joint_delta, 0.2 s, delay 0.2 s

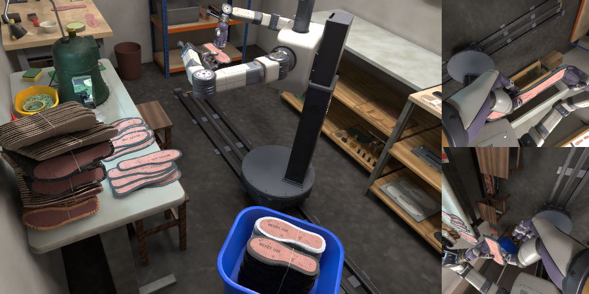R joints 70 48 -64 87 -53 81 -81, 525 -113 914, -37 93 1, 13 6 -99, 46, tips 15 16 125, 21 77 126, 4 77 126, -13 78 122, -27 80 109. L joints 84 55 -89 107 -41 59 -79, 444 55 912, -36 -93 8, -8 12 99, 0, tips 15 -36 124, 22 -51 125, 4 -51 124, -13 -47 121, -28 -49 110. Torso joints 534. Base. Camera -268 1544 1706, 30 -70 -65, -89 -44 6

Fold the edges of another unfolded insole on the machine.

R500500500500500500500499t500500500i500500500m500500500r500500499l500500500 L500500500500500500500499t500489496i498508497m500500500r501502499l500499500 B500500500
